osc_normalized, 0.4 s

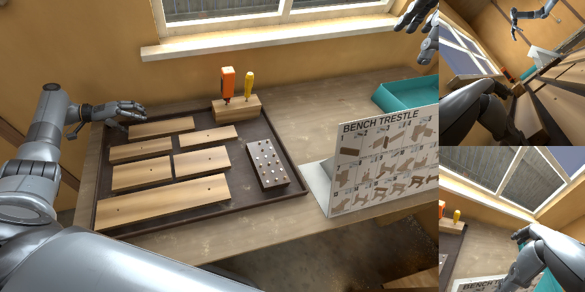R 569 -208 1290, 0 0 -100, 100 0 0, 96, tips 17 -13 122, 29 106 123, 6 107 125, -18 107 121. L 524 478 906, 31 -53 -78, -39 68 -62, 93, tips 17 8 123, 29 -101 125, 6 -103 125, -18 -102 121. Base. Camera 121 21 1462, 57 17 -80, 29 -96 0

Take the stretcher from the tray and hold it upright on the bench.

[0.000, 0.000, 0.000, 0.000, 0.000, 0.000, -1.00, 0.000, 0.000, 0.000, 0.000, 0.000, 0.000, 0.000, 0.000, 0.000, 0.000, 0.000, 0.000, 0.048, -0.075, -0.004, 0.000, 0.000, 0.000, -0.93, 0.000, 0.000, 0.000, 0.000, 0.000, 0.000, 0.000, 0.000, 0.000, 0.000, 0.000, 0.000, 0.000, 0.000, 0.000]
